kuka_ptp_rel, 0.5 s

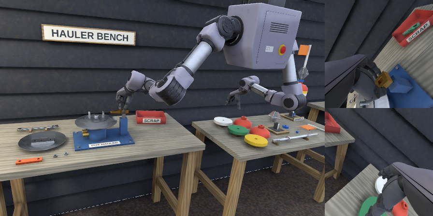R joints -27 6 129 3 -65 4, 330 -290 143, 0 0 -100, 100 0 0, 96, tips 15 -12 123, 26 105 124, 5 106 125, -16 106 122, -40 102 103. L joints -18 45 109 22 -52 7, 419 496 167, 2 28 -96, -99 15 2, 26, tips 16 -25 124, 22 -66 125, 5 -66 125, -12 -43 56, -28 -40 51. Torso joints 578. Base. Camera -710 929 580, 81 -50 -31, -50 -86 8

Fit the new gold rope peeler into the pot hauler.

R: PTP_REL {A1 -0.06, A2 0.09, A3 0.03, A4 0.03, A5 0.02, A6 0.06}
L: PTP_REL {A1 0.67, A2 -2.10, A3 -1.70, A4 -0.67, A5 0.71, A6 -1.88}
L: GRIP(11.1)
